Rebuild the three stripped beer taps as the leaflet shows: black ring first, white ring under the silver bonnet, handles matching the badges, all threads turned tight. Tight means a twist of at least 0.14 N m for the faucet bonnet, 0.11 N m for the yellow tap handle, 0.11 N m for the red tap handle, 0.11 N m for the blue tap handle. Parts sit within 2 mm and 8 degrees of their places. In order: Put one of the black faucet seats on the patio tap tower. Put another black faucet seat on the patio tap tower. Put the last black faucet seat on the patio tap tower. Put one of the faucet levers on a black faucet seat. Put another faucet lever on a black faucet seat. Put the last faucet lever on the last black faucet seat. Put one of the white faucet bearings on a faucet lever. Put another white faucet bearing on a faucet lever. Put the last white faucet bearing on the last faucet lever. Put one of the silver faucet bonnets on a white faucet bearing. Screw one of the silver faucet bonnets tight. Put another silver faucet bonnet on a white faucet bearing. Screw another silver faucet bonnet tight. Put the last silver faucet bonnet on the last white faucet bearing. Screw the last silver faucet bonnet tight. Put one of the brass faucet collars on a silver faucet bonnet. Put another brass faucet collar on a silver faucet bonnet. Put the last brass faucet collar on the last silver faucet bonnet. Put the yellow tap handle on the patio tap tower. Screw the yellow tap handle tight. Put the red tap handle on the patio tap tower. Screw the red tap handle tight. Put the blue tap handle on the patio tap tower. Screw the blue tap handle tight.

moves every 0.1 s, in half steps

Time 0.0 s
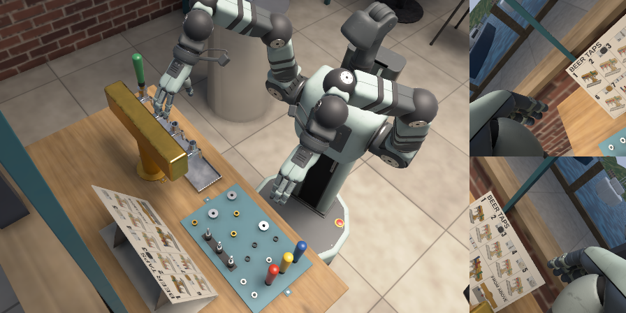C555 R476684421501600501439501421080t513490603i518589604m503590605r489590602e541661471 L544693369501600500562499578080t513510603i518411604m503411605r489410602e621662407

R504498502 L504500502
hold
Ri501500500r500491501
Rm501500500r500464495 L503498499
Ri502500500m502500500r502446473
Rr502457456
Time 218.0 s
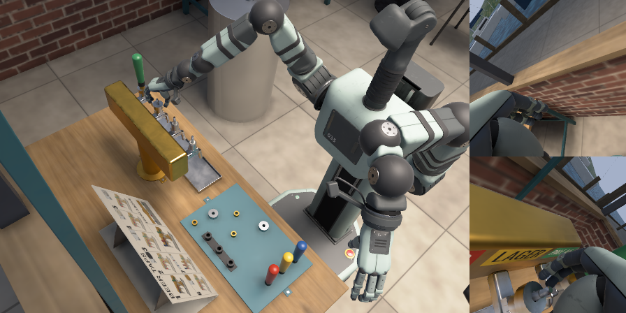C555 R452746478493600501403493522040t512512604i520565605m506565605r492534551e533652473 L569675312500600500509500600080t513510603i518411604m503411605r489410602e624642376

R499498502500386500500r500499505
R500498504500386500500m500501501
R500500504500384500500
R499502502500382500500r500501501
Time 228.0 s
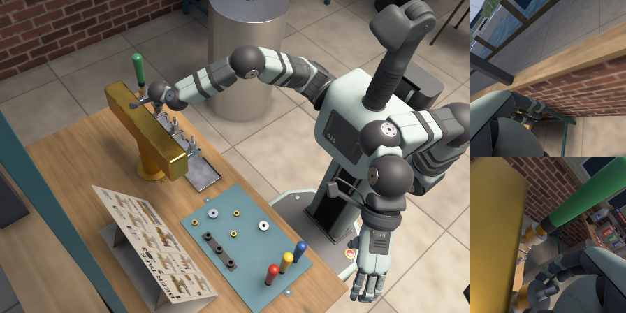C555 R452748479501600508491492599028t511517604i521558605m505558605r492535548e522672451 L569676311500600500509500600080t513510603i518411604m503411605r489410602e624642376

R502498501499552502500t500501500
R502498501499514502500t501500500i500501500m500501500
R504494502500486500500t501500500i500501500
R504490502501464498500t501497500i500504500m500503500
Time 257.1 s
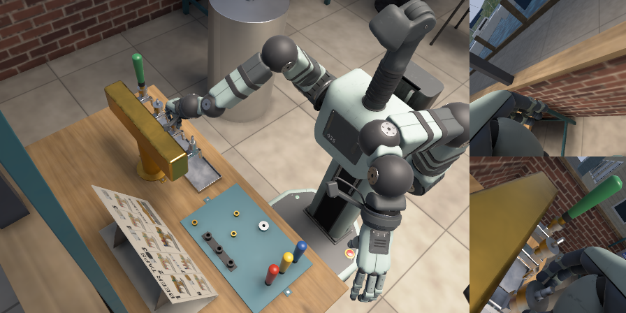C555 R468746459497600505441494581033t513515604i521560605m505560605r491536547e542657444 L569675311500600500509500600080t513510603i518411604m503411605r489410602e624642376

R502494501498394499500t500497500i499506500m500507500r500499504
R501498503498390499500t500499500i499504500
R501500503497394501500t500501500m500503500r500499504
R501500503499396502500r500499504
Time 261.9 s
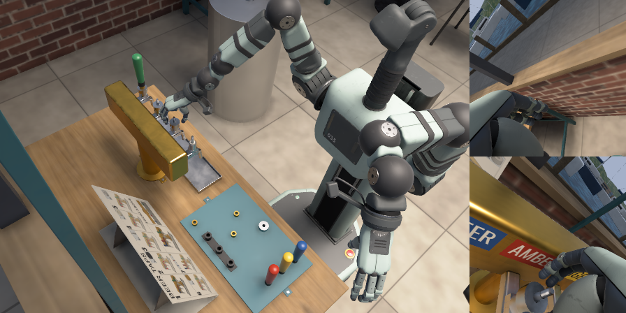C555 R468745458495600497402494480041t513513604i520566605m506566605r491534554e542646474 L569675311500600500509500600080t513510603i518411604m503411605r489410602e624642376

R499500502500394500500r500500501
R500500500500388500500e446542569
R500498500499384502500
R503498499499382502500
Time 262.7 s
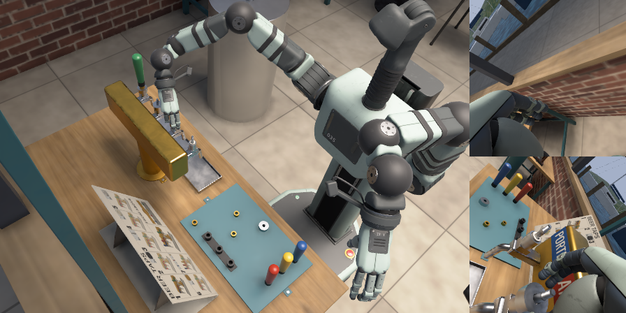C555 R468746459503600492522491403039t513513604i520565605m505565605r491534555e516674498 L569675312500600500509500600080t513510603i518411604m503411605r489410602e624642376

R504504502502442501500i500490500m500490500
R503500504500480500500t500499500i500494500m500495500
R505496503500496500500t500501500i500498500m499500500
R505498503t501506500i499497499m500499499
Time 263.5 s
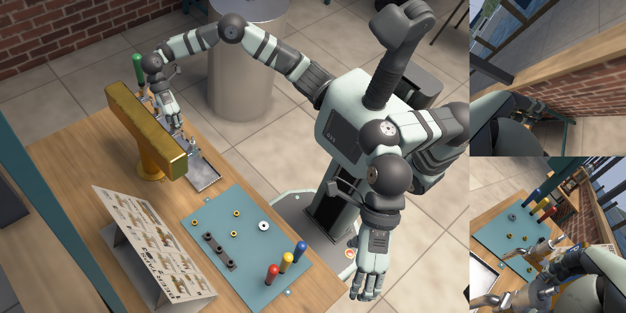C555 R468748460505600493545492411028t513517604i520558605m505558605r491534553e514679498 L569675312500600500509500600080t513510603i518411604m503411605r489410602e624642376

R505496498500592500500r500500498
R504498500501606503500t501514497i499492498r500500498
R504498502501614503500t502515497r500500498
R502498501500616500500
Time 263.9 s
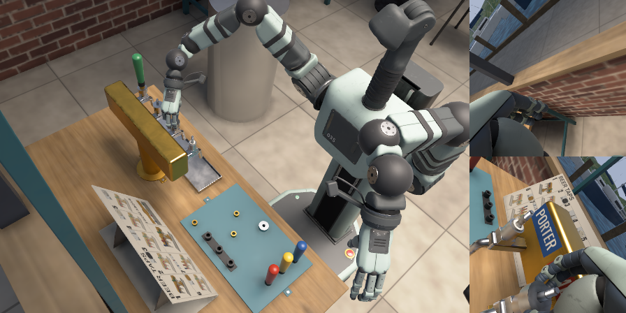C555 R468747459499600492470492405028t511517604i521557605m505557605r491534550e527659493 L569675312500600500509500600080t513510603i518411604m503411605r489410602e624642376

R502498501500616500500t504515497r500501498
R504498500502616501500
R504498500502612501500
R505500498500606500500t502513497r500501498
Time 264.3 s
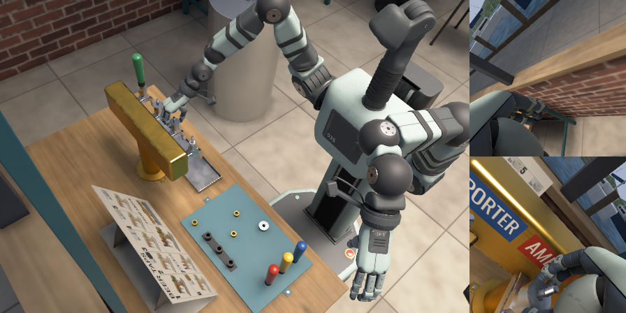C555 R468748459495600496408493461028t513517604i521558605m505558605r491535549e539648477 L569675312500600500509500600080t513510603i518411604m503411605r489410602e623642376

R505500498500602500500
R504500497500602500500
R504500497500606500500e515532392
R504500497502610501500e495542418
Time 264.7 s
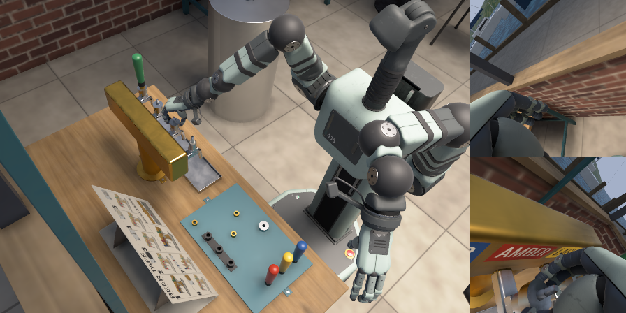C555 R468748459494600501408494538028t513517604i521558605m505558605r491536547e545651452 L569676311500600500509500600080t513510603i518411604m503411605r489410602e624642376

R504500497502614501500
R502498496500612500500
R502500496500598500500t501509498i498494498m500495498
R504500497500558500500t500503500i500498500m500498500
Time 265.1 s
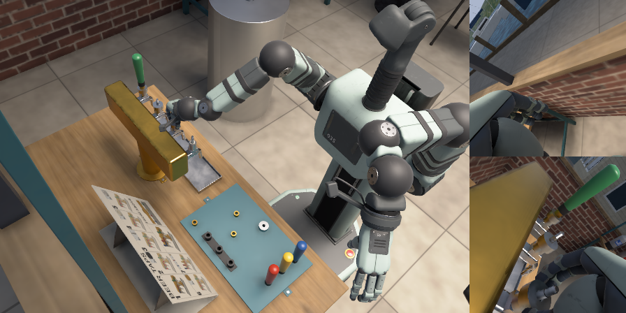C555 R468748459498600507464493593028t513517604i521558605m505558605r491536547e539662441 L569675311500600500509500600080t513510603i518411604m503411605r489410602e623642376

R503498499t501500500i500501500m500501500
R503496499500486500500t501499500
R503494499500464500500t501499500i500501500
R503490499500440500500i500501500m500501500
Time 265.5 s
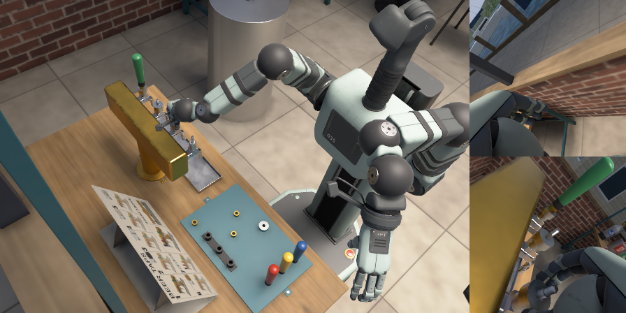C555 R468748459498600507464493593031t513516604i521560606m505560606r491536547e539661441 L569675312500600500509500600080t513510603i518411604m503411605r489410602e624642376

R502488501498418499500t500497500i500503500m500503500
R502492501498400499500t500495500i500507499m500507499r500499503
R503496504498390499500t500497500i499505500m500506499r500498505
R503498504497390501500t500499500i499503500m500503500r500499506
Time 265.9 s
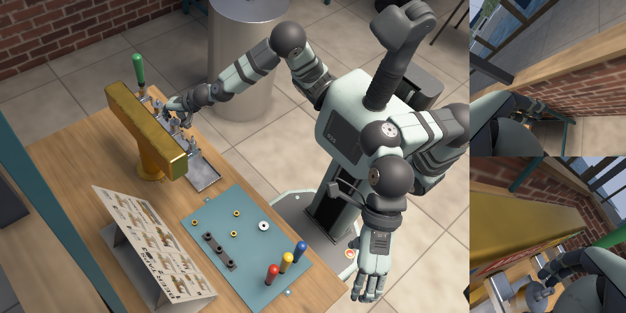C555 R468746459495600503415494552039t513513604i521564605m505565605r491535548e546650452 L569676311500600500509500600080t513510603i518411604m503411605r489410602e623642376

R501498503499394502500r500499505
R499500502500396500500m500499500
R499500502500398500500r500500502
R499498502500396500500
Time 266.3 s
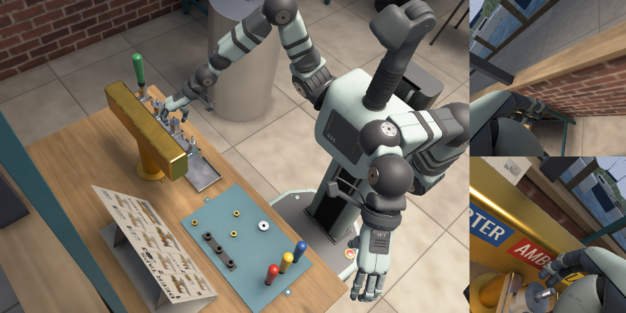C555 R468746459495600496406494466041t513512604i520566605m505566605r492534554e541647479 L569675312500600500509500600080t513510603i518411604m503411605r489410602e623642376

R499498502500388500500r500500501
R502498501499384502500
R502498501499384502500
R503500499500384500500
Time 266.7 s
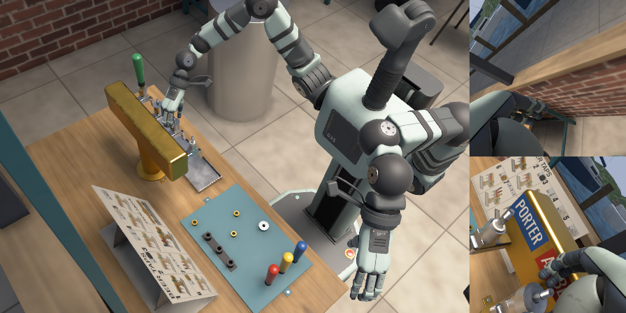C555 R468746459499600492464492407041t513512604i520566605m505566605r492534555e529658496 L569675312500600500509500600080t513510603i518411604m503411605r489410602e623642376

R504504497500384500500i500499500
R504506497500390500500t499504500i500496500m500496500
R504508502501402498500t499507500i500492500m500493500
R502506505500434500500t499500500i500490500m500490500
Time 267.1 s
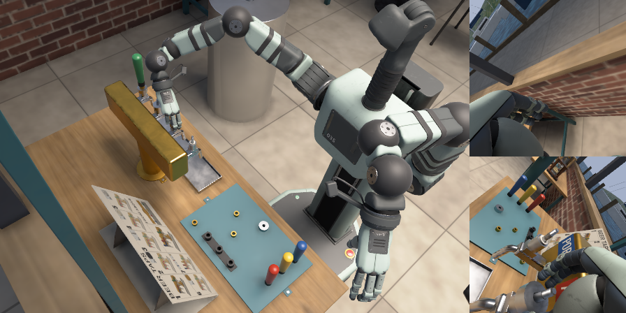C555 R468747459505600493544492411035t513514604i520562606m505562605r492534555e514678498 L569675312500600500509500600080t513510603i518411604m503411605r489410602e623642376

R503502504500474500500t500499500i500494500m500495500
Rt500501500i499498500m500499500
Rt501508499i499496499m500498499r500500499
Rt501513498i499494498m500495498r500500497
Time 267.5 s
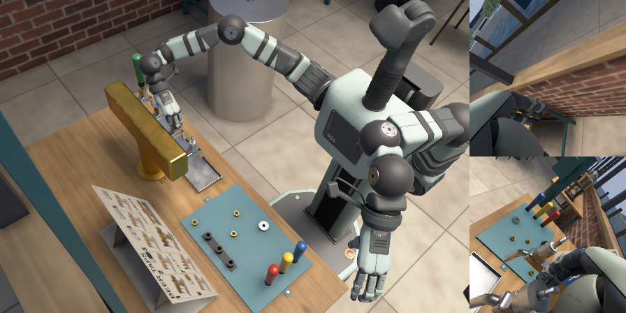C555 R468748460505600494554492417031t512515604i520559606m505559606r492534555e512683499 L569675311500600500509500600080t513510603i518411604m503411605r489410602e624642376

Rt501515497i499492498m500494497
R504498500500508500500t502517496i499490497m500491497
R505498498500542500500t503526492i498485496m499487495r500500498
R506496496500578500500t503529490i498484495m499486494r500500498
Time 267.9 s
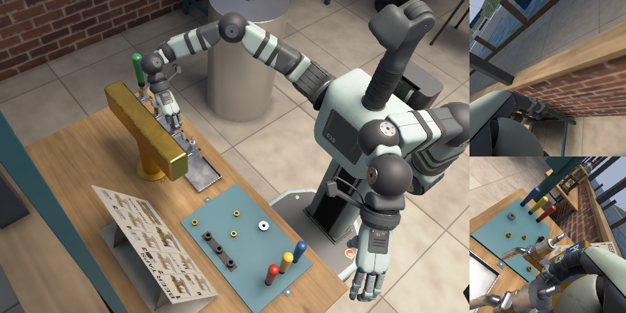C555 R468748460505600493543492410028t512517604i520558605m505558605r492534552e514679499 L569675312500600500509500600080t513510603i518411604m503411605r489410602e623642376

R505496498500602500500t504531490i498483495m499485494r500500498
R504496500502612501500t504531489i498484495r500500498
R504496500502616501500t505531489r500500498
R504498500500616500500e565430467
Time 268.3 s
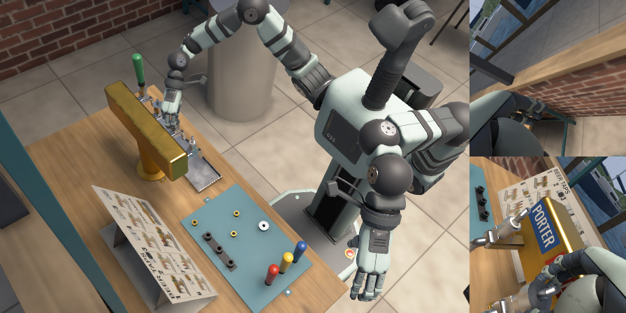C555 R468748459499600492464492407027t511518604i520557605m504557605r492534550e528659493 L569675312500600500509500600080t513510603i518411604m503411605r489410602e623642376

R504498500500616500500
R505498498502616501500t506531489r500501499
R505498498502610501500
R506498496502604501500
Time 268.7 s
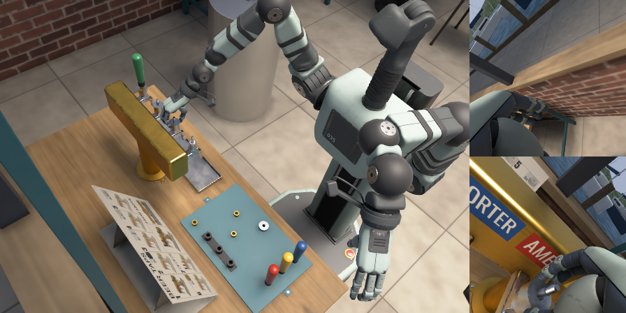C555 R468748459495600496406494467026t511518604i520557606m504557605r492534548e539648477 L569675312500600500509500600080t513510603i518411604m503411605r489410602e623642376

R504498495502602501500
R504498495500604500500t505530489i497483494r500501499
R504498497499608502500
R502498496502612501500
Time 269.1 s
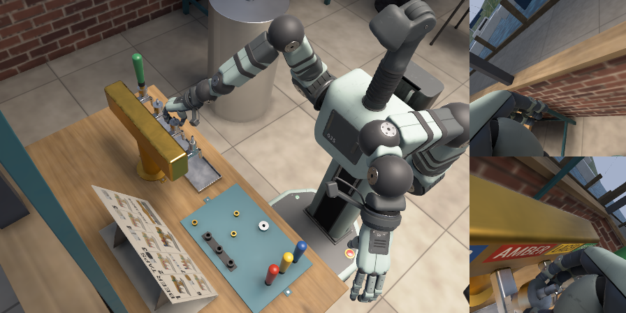C555 R468748459495600501410495543026t512518604i520557606m504556605r492535547e545651451 L569675311500600500509500600080t513510603i518411604m503411605r489410602e623642376

R502498496502614501500t503518496i499490498m501493498
R502498496501610503500t500502500i500499500m500499500
R502498496502588501500t499500500i500501500m500501500r500499501
R502500496500548500500
